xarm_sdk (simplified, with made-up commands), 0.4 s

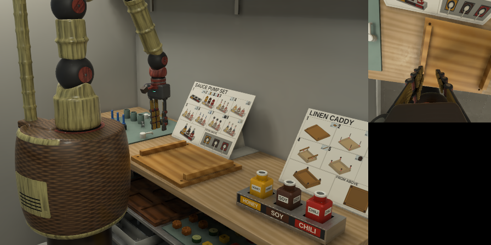R 431 -50 149, 0 -2 -100, -10 -100 2, 36. Base. Camera -937 -1148 664, 78 56 -28, 58 -82 0
arm.set_servo_cartesian([431.1, -49.6, 148.6, 178.8, -0.1, -5.5])
arm.set_gripper_position(229)
base.move(0.0, 0.0, 0.0)

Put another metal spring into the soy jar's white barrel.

arm.set_servo_cartesian([464.4, 52.7, 141.8, 179.6, -0.1, -6.7])
base.move(0.0, 0.1, 0.0)
